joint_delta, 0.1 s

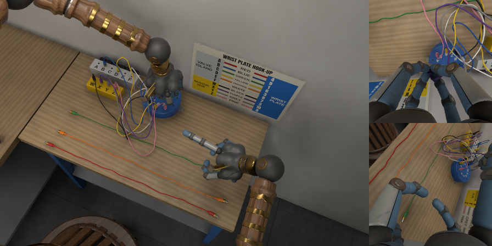R joints 71 44 -80 98 84 -88 15, 629 -247 161, 0 66 -75, 99 8 7, 21, tips 0 -21 162, 146 0 157, 0 20 163, -146 0 158. L joints 20 96 -118 89 93 -56 27, 736 21 185, 10 -6 -99, -75 65 -12, 8, tips 0 14 179, 15 -1 178, -1 -14 179, -13 -1 178. Torso joints 511. Base. Camera 214 -379 1243, 39 23 -89, 59 -81 5

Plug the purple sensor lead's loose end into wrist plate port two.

R478541484502452491511501t500500500i500500500m500500500r500500499 L491492499456494489500492t500484491i479501487m501522486r521501486 B500500500
